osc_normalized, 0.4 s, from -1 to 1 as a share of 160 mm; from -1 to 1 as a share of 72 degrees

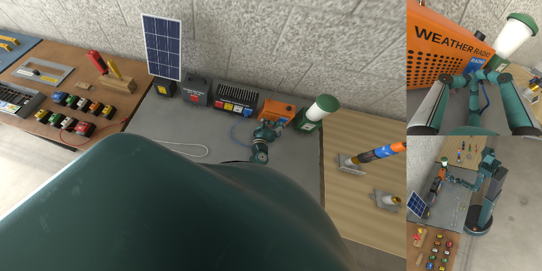R 624 3 52, 97 -22 -8, -22 -98 2, 0, tips 0 -2 146, 10 6 150, -10 6 150. Base. Head 41 64. Camera 74 40 720, 33 29 -90, 66 -75 0

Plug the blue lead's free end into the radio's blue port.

[0.013, 0.007, -0.005, -0.018, -0.007, -0.003, 0.64, 0.000, 0.000, 0.000, 0.000, 0.000, 0.000, 0.000, 0.000, 0.000, 0.000, 0.000, 0.000, 0.000, 0.000]
